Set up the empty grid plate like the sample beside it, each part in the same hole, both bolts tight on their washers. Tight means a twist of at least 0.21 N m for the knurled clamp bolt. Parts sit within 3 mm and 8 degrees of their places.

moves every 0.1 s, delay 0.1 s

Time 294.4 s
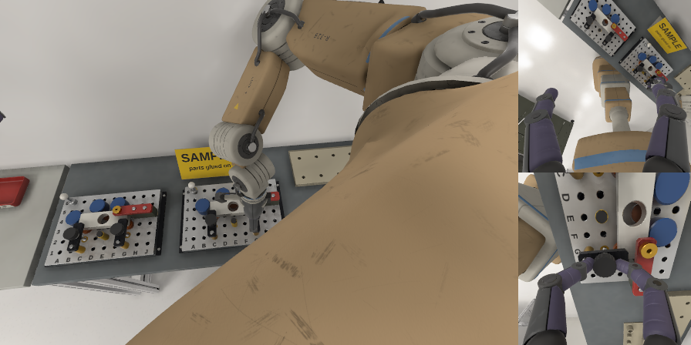C560 R493655305500600500510500600025t500479646i500521646e508554347 L411546280500600499565500576126t500575646i500426647e429475220 E451560

R500498498501558500500
R500498498500557501500
R501498498500557501500
R501498498500559500500
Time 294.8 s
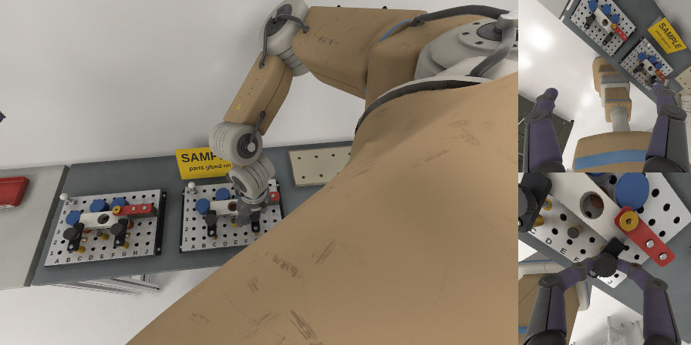C560 R493655305500600500579500561025t500479646i500521646e511557347 L411546280500600499565500576126t500575646i500426647e429475220 E451560

R500498498501557500500
R500498498501557500500e503504500
R500498498500557500500
R500498498500558500500
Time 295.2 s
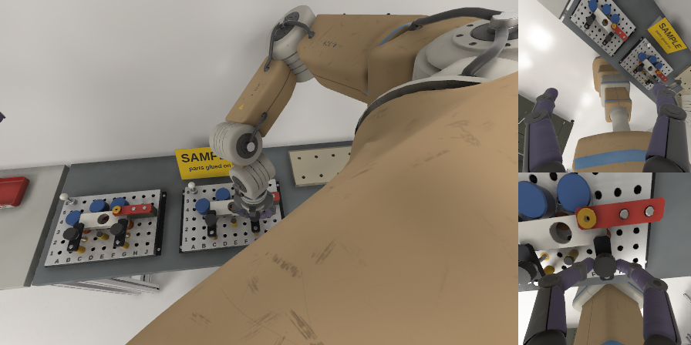C560 R493656305500600500599500486025t500479646i500521646e514560347 L411546280500600499565500576126t500575646i500426647e428475220 E451560

R500498498500559500500
R500497498501558501500
R500497498501557500500
R499498498500558500500e503504499
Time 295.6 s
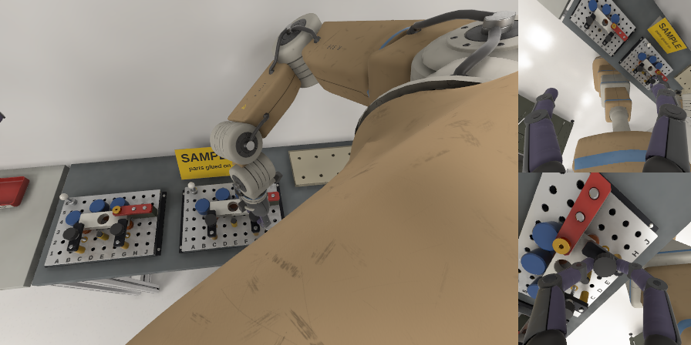C560 R493655305500600500557500418025t500479646i500521646e517563346 L411546280500600499565500576126t500575646i500426647e428475220 E451560

R499498498500558500500
R499497498501559501500e498497501
R499497498501558501500
R499497498500558501500
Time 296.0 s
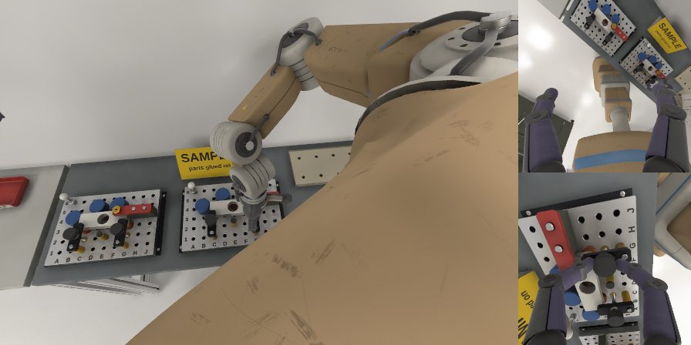C560 R493655305500600501480501402025t500479646i500521646e518565346 L411546280500600499565500576126t500575646i500426647e428475220 E451560

R499497498500558500500e498497501
R499497499500558500500
R499497499500559500500e499499500
R499497499501558501500e499498501
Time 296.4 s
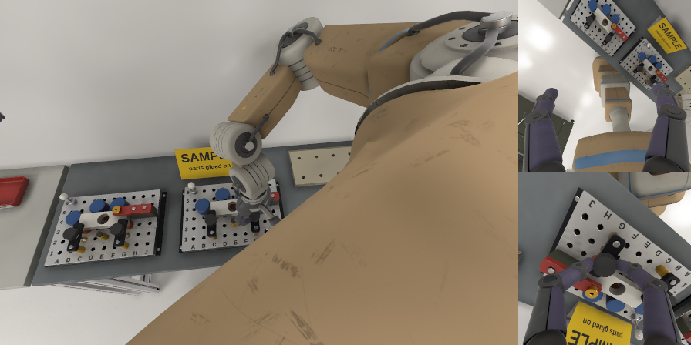C560 R493656305500600500415500447025t500479646i500521646e517564346 L411546280500600499565500576126t500575646i500426647e428475220 E451560

R499497499501558500500e497496501
R499497499500558500500
R499497499500554500500
R500497499501536501500e502501501
